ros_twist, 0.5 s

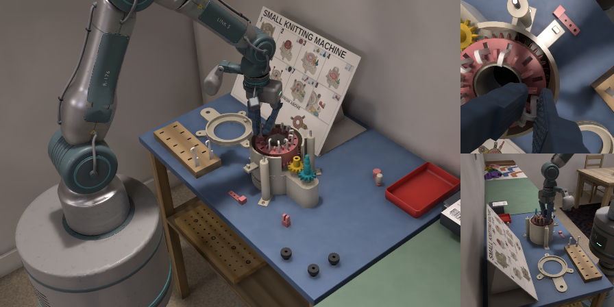R 489 -52 161, -1 1 -100, -48 88 1, 11. Base. Camera -309 -1098 1160, 43 64 -63, 79 -61 -8

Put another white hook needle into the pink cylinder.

twist: {linear: {x: -0.001, y: -0.001, z: -0.030}, angular: {x: 0.00, y: 0.00, z: 0.00}}
gripper: {position: 0.026}
cmd_vel: {linear: {x: 0.000, y: 0.000}, angular: {z: 0.000}}
